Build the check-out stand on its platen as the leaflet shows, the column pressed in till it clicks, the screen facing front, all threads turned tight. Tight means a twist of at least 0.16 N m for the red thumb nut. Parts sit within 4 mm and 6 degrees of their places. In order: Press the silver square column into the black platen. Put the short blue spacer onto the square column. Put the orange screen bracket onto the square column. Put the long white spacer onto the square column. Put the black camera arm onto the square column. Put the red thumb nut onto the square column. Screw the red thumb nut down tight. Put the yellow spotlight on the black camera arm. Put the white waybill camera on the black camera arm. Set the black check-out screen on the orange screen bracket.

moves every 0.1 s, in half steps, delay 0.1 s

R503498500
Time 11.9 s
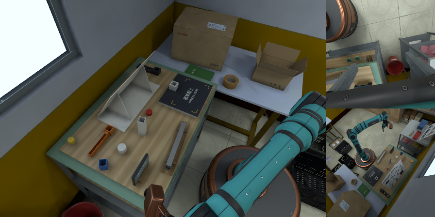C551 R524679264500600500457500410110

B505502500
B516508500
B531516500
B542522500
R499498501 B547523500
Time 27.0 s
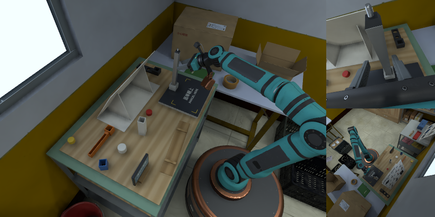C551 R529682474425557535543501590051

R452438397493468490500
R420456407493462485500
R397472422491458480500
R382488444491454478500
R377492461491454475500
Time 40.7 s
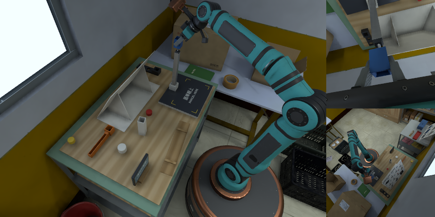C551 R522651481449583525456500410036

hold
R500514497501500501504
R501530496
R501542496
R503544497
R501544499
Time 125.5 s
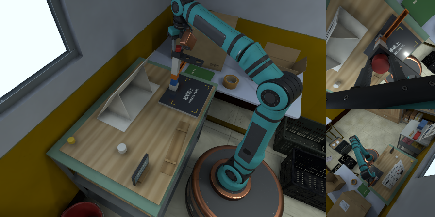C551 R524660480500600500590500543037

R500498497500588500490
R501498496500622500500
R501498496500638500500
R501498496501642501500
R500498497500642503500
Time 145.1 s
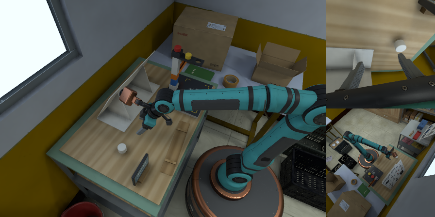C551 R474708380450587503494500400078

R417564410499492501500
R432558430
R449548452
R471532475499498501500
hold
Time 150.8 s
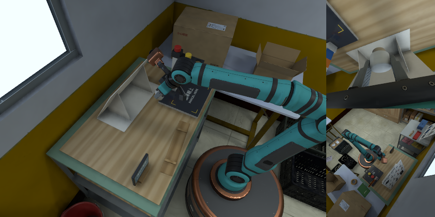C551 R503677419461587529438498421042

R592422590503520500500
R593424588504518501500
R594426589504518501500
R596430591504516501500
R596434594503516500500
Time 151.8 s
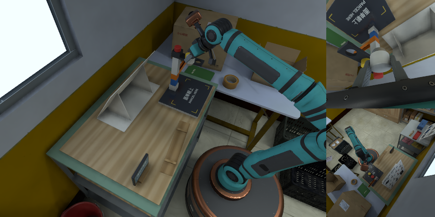C551 R540653455468586539421498439042

R563526570501512499500
R542532548501508499500
R525526526
hold
hold
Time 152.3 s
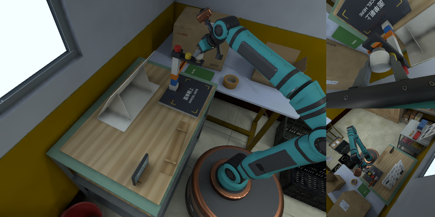C551 R550658467471586542417499444042

hold
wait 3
R501498496
hold
hold
R501498499
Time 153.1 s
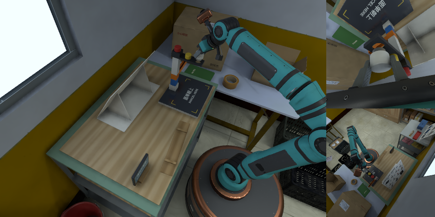C551 R551659467471586542417499444042

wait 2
R503508497499500501500
R503516497
R503524497
R503526497
R501524499
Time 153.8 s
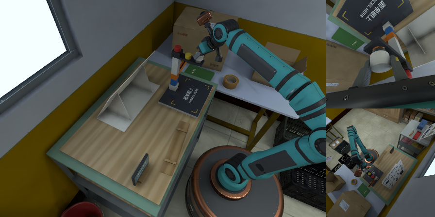C551 R551662467470586541417498444042

R501522499
hold
hold
hold
R501500499500500500528
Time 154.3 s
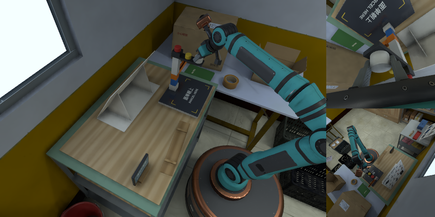C551 R551665467470586542417498444042

hold
hold
hold
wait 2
R504480490499502499500
R505462477496504499500
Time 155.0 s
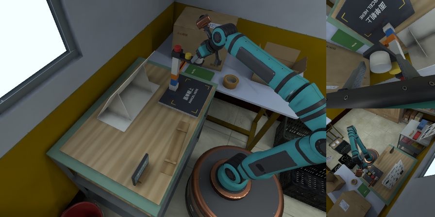C551 R551665467470586541417498444070

R501450449490508493500
R492452421483514489500
R476472392476520485500
R463496374470526482500
R450520367468530484500
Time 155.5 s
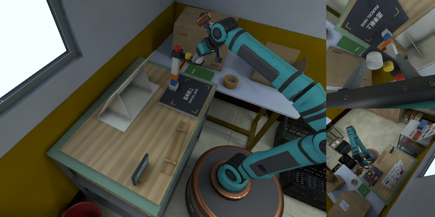C551 R549658454479591535413498451070

R443536366467534485500
R436546370467534488500
R433554373467536488500
R430558376467536491500
R430560376469536492500
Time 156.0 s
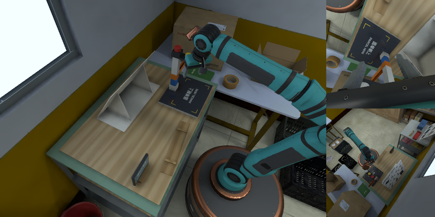C551 R538664431493598520404499471070

R429558375469534495500
R427558376469534495500
R426556375467534497500
R424554373467534499500
R424550370466534501500
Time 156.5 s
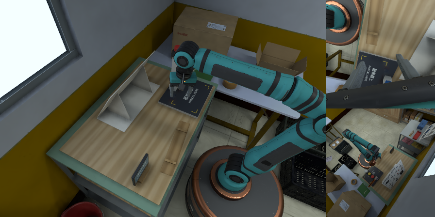C551 R523676407499600500400499495070

R424548370468534502500
R426544369466532504500
R423544369468532505500
R423544369466532507500
R423546372468530508500
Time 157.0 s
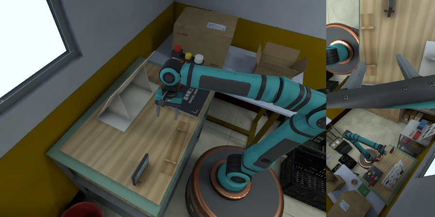C551 R508686381496598480402500518070

R423550372469530509500
R423552375468528511500
R429558380471524511500
R433558390473522511500
R448556412480516509500
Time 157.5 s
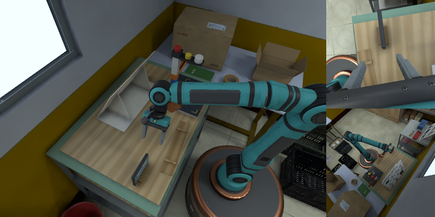C551 R491697354484591461408500539070

R463546437486512506500
R481530465
R491514483
hold
R501500499499500501500
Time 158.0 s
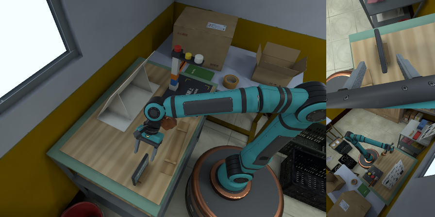C551 R485705344479587455410501544070

hold
hold
hold
R497512494501500501478
R494526489
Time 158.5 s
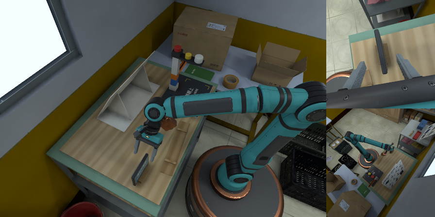C551 R485705344478586455410501544070

R490544482
R488556478
R488558478
R489558476
R492548479
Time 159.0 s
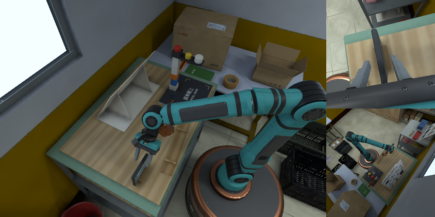C551 R482716340478587455410500544048

R494536483
R498520490
hold
hold
hold
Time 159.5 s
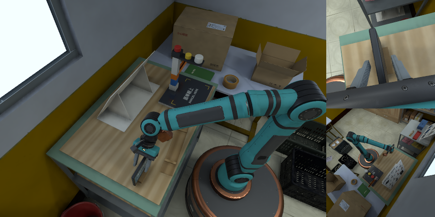C551 R481721337478587455410500544048

R501498501499500501460
R501498501499500501460
R501498501500500500462
hold
hold
hold
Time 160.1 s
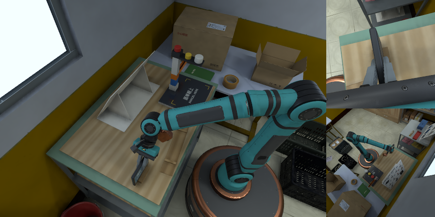C551 R481721337478587455410500544014

R503476500
R504456501
R512432508499498501500
R522422521499494501500
R545428545496488502500
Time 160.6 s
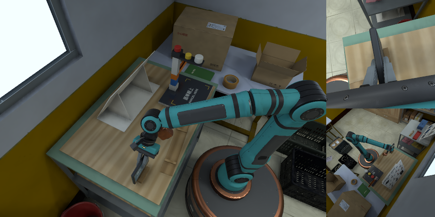C551 R482713338478586455410500544014

R570438572496482502500
R587450594496484502500
R593454605
R594458611501498499500
R594460614503504497500
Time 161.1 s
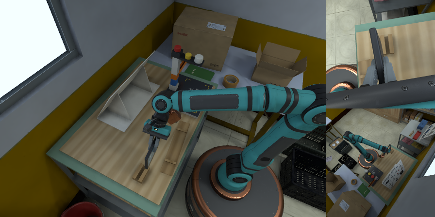C551 R497703356481585451407500536014

R591460616506508497500
R589460618506512497500
R589462618506514497500
R589464618506516497500
R591468616506516497500
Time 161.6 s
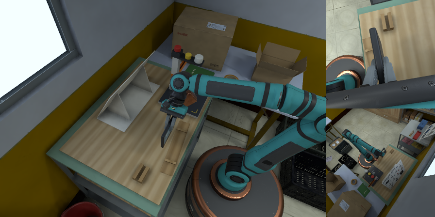C551 R513696377479587455409500542014

R594472616504514498500
R598478615504510498500
R601482612503508500500
R603486609501506499500
R605490608
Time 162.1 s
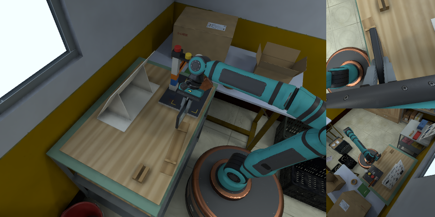C551 R534691402476588458413500550014

R609494606
R610498605500500500500
R612500603500498500500
R612502603497496500500
R610504605497494500500
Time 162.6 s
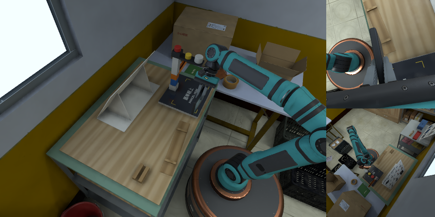C551 R555690422475587458413500550014

R608506607497494500500
R595504615497494500500
R581500624497494500500
R555496634497494500500
R529490641497494500500
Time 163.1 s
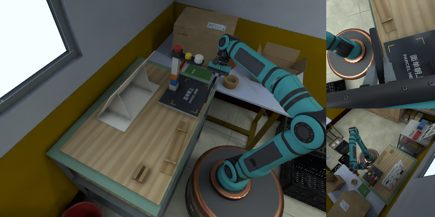C551 R573691445476586455411500546014

R494486643
R466482638500496500500
R437478628
R417474617
R402472609
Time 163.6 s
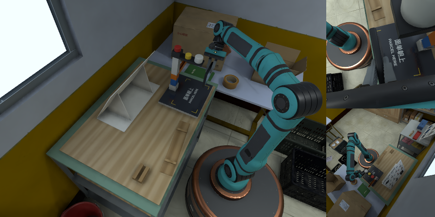C551 R569688470478586454410501544014

R395472602
R391472598501502501500
R391472595
R394476592
R400482585501500501500
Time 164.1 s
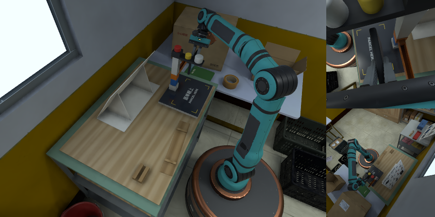C551 R546683493478586454410500544014

R424498566
R447510544
R474514522
hold
hold
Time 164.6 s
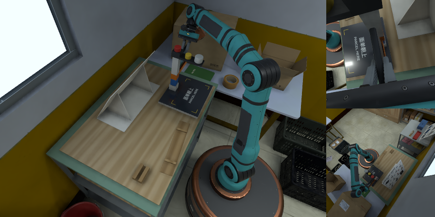C551 R535684503478586454410500544014

hold
R500496497
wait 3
R500494497
hold
hold
R501496496
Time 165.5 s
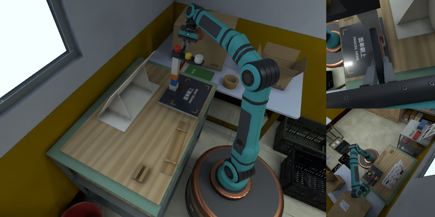C551 R535684503478586455410500544014

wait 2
R503504494501502499500
R503514491
R503522491
R503526494
R503526497
R501526499
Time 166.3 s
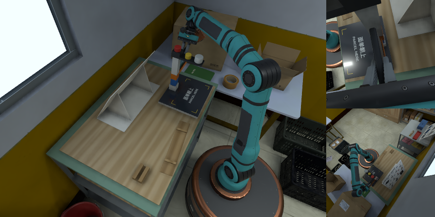C551 R535688502478587455410500545014

R500526497
R500524497
R500516497
R501506499
hold
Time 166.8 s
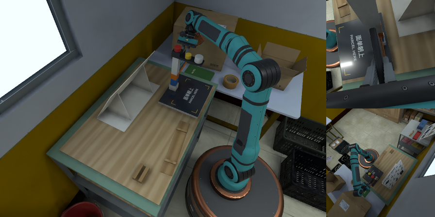C551 R535693502478587455410500545014

hold
hold
R501498496503500500526
hold
hold
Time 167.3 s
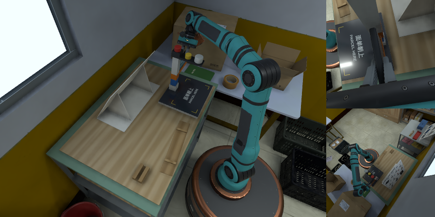C551 R535693502478586455411500545014

hold
hold
hold
R501498499
hold
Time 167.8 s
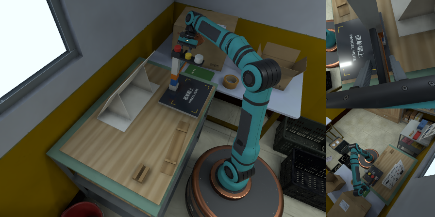C551 R535693502478587456411500545040

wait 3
R503478503
R506456508
R510430515
R513414521
R516398526
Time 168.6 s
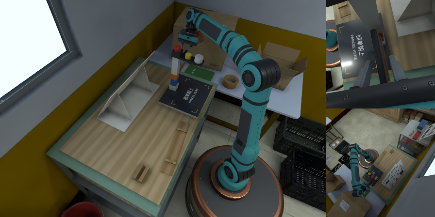C551 R536687504478587456411500545040

R516392529
R516402526
R512422519
R507452510
hold
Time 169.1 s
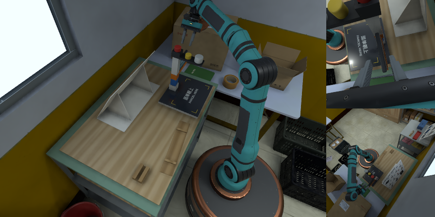C551 R538669509478587456411500545040

hold
hold
hold
hold
hold
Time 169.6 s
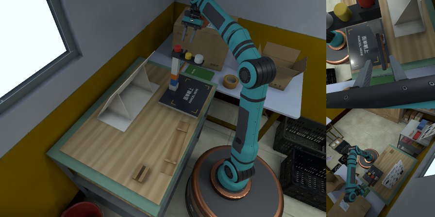C551 R539667509478587456411500545040

hold
hold
hold
hold
hold
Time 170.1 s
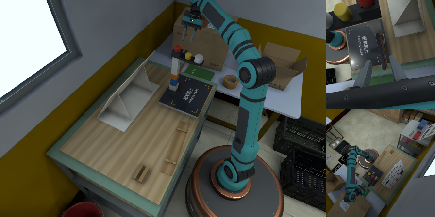C551 R539667509478587456411500545040

done
